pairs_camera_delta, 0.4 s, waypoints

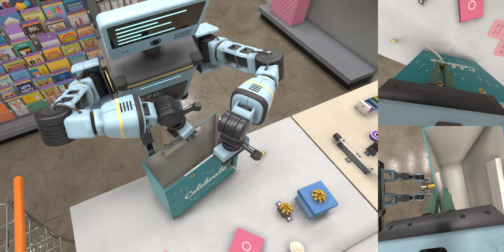R 4 30 960, 35 37 86, 61 60 -51, 13. L 140 127 888, 7 61 79, -79 52 -34, 10. Base. Camera 1043, -5 -61 -79

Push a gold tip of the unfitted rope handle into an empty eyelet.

R: position x=+0 y=+0 z=+0 rotation rx=+0.1 ry=-0.1 rz=+0.1 grip=-13 | L: position x=-10 y=+0 z=-2 rotation rx=+0.1 ry=+0.1 rz=+0.3 grip=-10
